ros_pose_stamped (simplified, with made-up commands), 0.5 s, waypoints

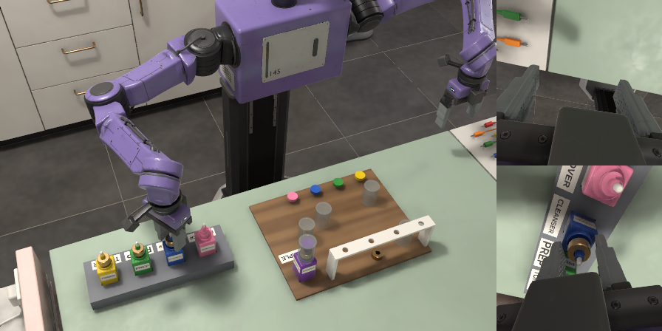R 489 -489 968, -1 0 -100, 88 48 -1, 39. L 433 339 982, 0 0 -100, 0 -100 0, 94. Base. Camera 1214 -629 1971, -62 28 -73, 41 91 0
right_pose: {position: {x: 0.4889, y: -0.4891, z: 0.9680}, orientation: {x: -0.511, y: -0.859, z: 0.002, w: 0.002}}
right_gripper: {position: 0.0389}
left_pose: {position: {x: 0.4325, y: 0.3385, z: 0.9820}, orientation: {x: -1.000, y: 0.000, z: 0.000, w: 0.000}}
left_gripper: {position: 0.0940}
base: {forward: 0.0000, left: 0.0000, turn_left: 0.000}

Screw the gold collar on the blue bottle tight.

right_pose: {position: {x: 0.4880, y: -0.4890, z: 0.9683}, orientation: {x: -0.004, y: -1.000, z: 0.003, w: 0.002}}
left_pose: {position: {x: 0.4323, y: 0.3387, z: 0.9813}, orientation: {x: -1.000, y: 0.000, z: 0.000, w: 0.000}}
